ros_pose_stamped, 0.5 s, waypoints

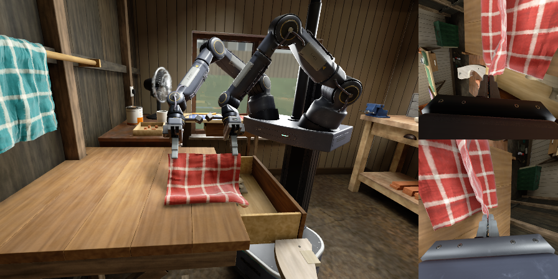R 669 -70 908, 38 56 -74, 41 61 67, 2. L 487 39 915, 37 56 -74, -41 -62 -67, 2. Base. Camera 987 480 1156, -62 -73 -28, -77 64 4
right_pose: {position: {x: 0.6688, y: -0.0696, z: 0.9077}, orientation: {x: 0.274, y: 0.891, z: 0.345, w: 0.107}}
right_gripper: {position: 0.0019}
left_pose: {position: {x: 0.4875, y: 0.0390, z: 0.9146}, orientation: {x: -0.893, y: 0.272, z: -0.104, w: 0.343}}
left_gripper: {position: 0.0018}
base: {forward: 0.0000, left: 0.0000, turn_left: 0.000}

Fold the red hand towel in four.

right_pose: {position: {x: 0.6581, y: -0.0890, z: 0.8828}, orientation: {x: 0.273, y: 0.890, z: 0.348, w: 0.109}}
right_gripper: {position: 0.0000}
left_pose: {position: {x: 0.4745, y: 0.0181, z: 0.8885}, orientation: {x: -0.891, y: 0.272, z: -0.107, w: 0.348}}
left_gripper: {position: 0.0001}
base: {forward: 0.0000, left: 0.0000, turn_left: 0.001}
